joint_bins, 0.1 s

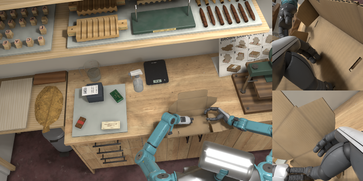R joints 71 49 -107 89 56 26 106, 513 -106 94, -3 99 -10, 99 2 -12, 37, tips 15 20 124, 21 73 125, 5 73 125. L joints 44 19 -45 86 60 -64 -58, 518 39 17, 35 -5 -94, 2 100 -5, 60, tips 14 -8 124, 20 -82 124, 4 -83 125. Torso joints 378. Base. Camera -240 290 1676, 54 2 -84, -8 -99 -8

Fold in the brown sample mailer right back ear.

128 129 128 130 128 127 128 101 128 128 128 128 128 128 128 128 128 128 128 128 128 128 128 128 153 128 128 128 128 128 128 128 128 128 128 128 128 128
